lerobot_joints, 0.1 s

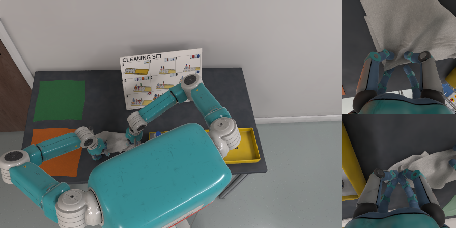R joints 65 26 -90 105 60 -68 75, 334 -36 833, 5 12 -99, 93 36 9, 0, tips 0 -9 120, 5 0 118, 0 4 117, -7 0 119. L joints 63 42 -92 104 -109 53 21, 356 116 816, -5 -24 -97, 55 -82 17, 34, tips 0 23 123, 22 0 122, 0 -24 123, -24 0 123. Torso joints 522. Base. Camera -212 164 2167, 39 -29 -87, -48 -87 8
{"right_j1.pos": 65.4, "right_j2.pos": 26.5, "right_j3.pos": -90.2, "right_j4.pos": 104.9, "right_j5.pos": 59.7, "right_j6.pos": -68.4, "right_j7.pos": 75.0, "right_grip.pos": 0, "right_thumb_x.pos": 0.0, "right_thumb_y.pos": -9.3, "right_thumb_z.pos": 119.7, "right_index_x.pos": 5.5, "right_index_y.pos": 0.0, "right_index_z.pos": 118.3, "right_middle_x.pos": 0.0, "right_middle_y.pos": 3.6, "right_middle_z.pos": 117.3, "right_ring_x.pos": -6.6, "right_ring_y.pos": 0.0, "right_ring_z.pos": 119.4, "left_j1.pos": 63.1, "left_j2.pos": 41.9, "left_j3.pos": -92.3, "left_j4.pos": 104.4, "left_j5.pos": -108.6, "left_j6.pos": 53.3, "left_j7.pos": 20.9, "left_grip.pos": 27, "left_thumb_x.pos": 0.0, "left_thumb_y.pos": 23.3, "left_thumb_z.pos": 122.7, "left_index_x.pos": 21.9, "left_index_y.pos": 0.0, "left_index_z.pos": 121.8, "left_middle_x.pos": 0.0, "left_middle_y.pos": -23.9, "left_middle_z.pos": 122.7, "left_ring_x.pos": -23.7, "left_ring_y.pos": 0.0, "left_ring_z.pos": 122.7, "t1.pos": 522.4, "forward.pos": 0.0, "left.pos": 0.0, "turn_left.pos": 0.0}

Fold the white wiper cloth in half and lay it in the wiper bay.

{"right_j1.pos": 65.4, "right_j2.pos": 26.5, "right_j3.pos": -90.2, "right_j4.pos": 104.9, "right_j5.pos": 59.6, "right_j6.pos": -68.4, "right_j7.pos": 75.1, "right_grip.pos": 0, "right_thumb_x.pos": 0.0, "right_thumb_y.pos": 16.5, "right_thumb_z.pos": 98.7, "right_index_x.pos": -26.5, "right_index_y.pos": 0.0, "right_index_z.pos": 85.8, "right_middle_x.pos": 0.0, "right_middle_y.pos": -25.4, "right_middle_z.pos": 87.3, "right_ring_x.pos": 27.0, "right_ring_y.pos": 0.0, "right_ring_z.pos": 84.6, "left_j1.pos": 62.9, "left_j2.pos": 42.1, "left_j3.pos": -92.5, "left_j4.pos": 104.4, "left_j5.pos": -108.7, "left_j6.pos": 53.1, "left_j7.pos": 20.8, "left_grip.pos": 1, "left_thumb_x.pos": 0.0, "left_thumb_y.pos": 8.3, "left_thumb_z.pos": 115.7, "left_index_x.pos": 1.9, "left_index_y.pos": 0.0, "left_index_z.pos": 112.8, "left_middle_x.pos": 0.0, "left_middle_y.pos": -1.9, "left_middle_z.pos": 112.7, "left_ring_x.pos": -1.7, "left_ring_y.pos": 0.0, "left_ring_z.pos": 112.7, "t1.pos": 522.4, "forward.pos": 0.0, "left.pos": 0.0, "turn_left.pos": 0.0}
